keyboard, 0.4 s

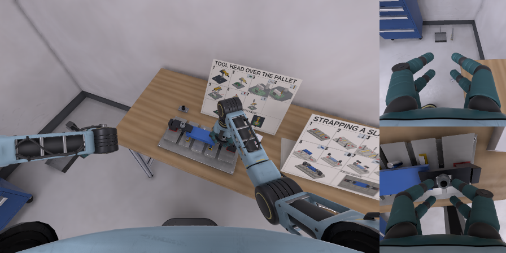R 145 670 358, 4 100 -2, 89 -4 -46, 30, tips 18 -23 131, 19 23 131, -19 22 131, -19 -22 131. L -389 559 291, -69 65 32, 42 0 91, 30, tips 18 23 131, 19 -23 131, -19 -23 131, -19 23 131. Base. Head 0 57. Camera 1588, 0 84 54, 100 0 0

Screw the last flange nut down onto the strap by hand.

R> d13 s1 q40 x1 L> x1
